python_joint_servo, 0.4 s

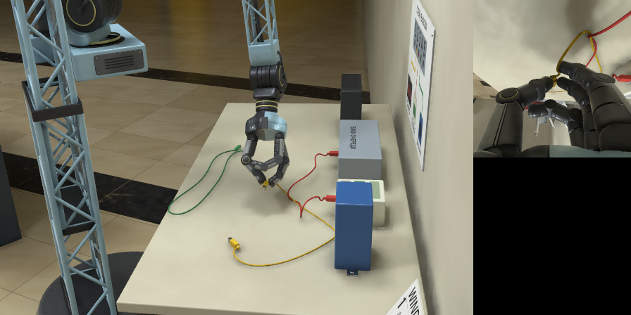R joints 38 53 -3 121 -91 30 78, 372 -471 870, -27 -47 -84, 88 -48 -1, 5, tips 0 -10 173, 30 17 179, 0 19 179, -30 -26 137. Torso joints 652. Base. Camera -224 -1783 1579, 33 85 -41, 92 -39 -5
arm.servo_j([0.666, 0.931, -0.060, 2.108, -1.582, 0.518, 1.354])
arm.gripper.move(0.005)
arm.move_thumb(0.000, -0.010, 0.173)
arm.move_index(0.030, 0.017, 0.179)
arm.move_middle(0.000, 0.019, 0.179)
arm.move_ring(-0.030, -0.026, 0.137)
torso.move(0.652)
base.move(0.000, 0.000, 0.000)

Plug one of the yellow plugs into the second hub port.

arm.servo_j([0.647, 0.890, 0.029, 2.092, -1.420, 0.576, 0.857])
arm.gripper.move(0.000)
arm.move_thumb(0.000, 0.009, 0.163)
arm.move_index(0.030, 0.015, 0.178)
arm.move_middle(0.000, -0.008, 0.167)
